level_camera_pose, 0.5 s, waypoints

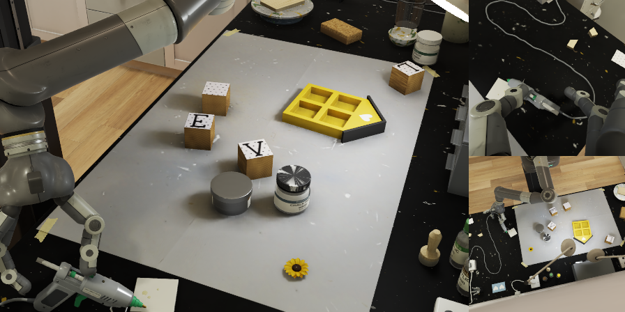R -253 668 587, 21 82 -54, -93 0 -36, 70, tips 0 -48 176, 30 125 157, 0 45 178, -30 125 157. Base. Camera 782, 1 61 79, 100 -2 0
R437667397521582446407500464070t500500500i500500500m500500500r500500500 B500500500

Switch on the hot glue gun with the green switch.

R438669397521582446407500464070i500499500r500499500
